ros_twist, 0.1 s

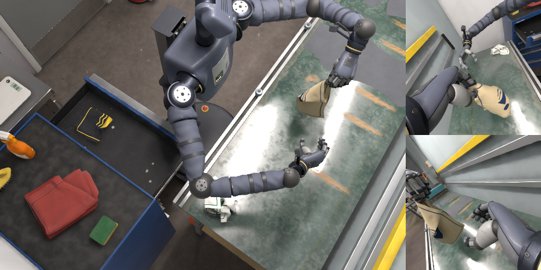R 570 -61 277, -39 80 -46, 90 44 2, 52, tips 15 14 124, 21 80 125, 4 80 125, -13 81 122, -28 83 110. L 516 156 376, -16 -10 -98, -25 97 -6, 0, tips 16 -46 121, 22 -58 125, 4 -56 124, -12 -53 122, -27 -55 109. Base. Camera 485 -710 1581, -21 32 -92, 86 52 -2

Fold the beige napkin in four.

right_twist: {linear: {x: 0.023, y: 0.024, z: -0.004}, angular: {x: 0.08, y: 0.09, z: 0.21}}
right_gripper: {position: 0.051}
right_thumb: {thumb_x: 0.000, thumb_y: 0.000, thumb_z: 0.000}
right_index: {index_x: 0.000, index_y: 0.000, index_z: 0.000}
right_middle: {middle_x: 0.000, middle_y: 0.000, middle_z: 0.000}
right_ring: {ring_x: 0.000, ring_y: 0.000, ring_z: 0.000}
right_little: {little_x: 0.000, little_y: 0.000, little_z: 0.000}
left_twist: {linear: {x: -0.003, y: -0.002, z: -0.004}, angular: {x: 0.03, y: -0.03, z: -0.58}}
left_gripper: {position: 0.000}
left_thumb: {thumb_x: 0.000, thumb_y: 0.000, thumb_z: 0.000}
left_index: {index_x: 0.000, index_y: 0.000, index_z: 0.000}
left_middle: {middle_x: 0.000, middle_y: 0.000, middle_z: 0.000}
left_ring: {ring_x: 0.000, ring_y: 0.000, ring_z: 0.000}
left_little: {little_x: 0.000, little_y: 0.000, little_z: 0.000}
cmd_vel: {linear: {x: 0.000, y: 0.000}, angular: {z: 0.00}}
